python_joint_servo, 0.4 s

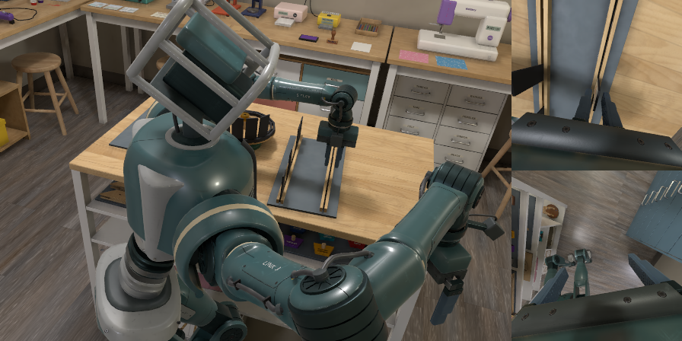R joints -7 120 25 116 -56 91 -145, 343 -337 254, 0 0 -100, 0 -100 0, 110. L joints 84 52 -80 91 -94 95 99, 501 286 89, 0 0 -100, 87 -50 0, 19. Torso joints 314. Base. Camera -115 -772 835, 28 78 -55, 95 -29 7
right.servo_j([-0.115, 2.090, 0.432, 2.028, -0.982, 1.583, -2.536])
right.gripper.move(0.110)
left.servo_j([1.472, 0.899, -1.404, 1.594, -1.634, 1.665, 1.733])
left.gripper.move(0.019)
torso.move(0.314)
base.move(0.000, 0.000, 0.000)

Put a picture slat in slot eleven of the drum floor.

left.servo_j([1.444, 0.901, -1.412, 1.598, -1.651, 1.634, 1.734])
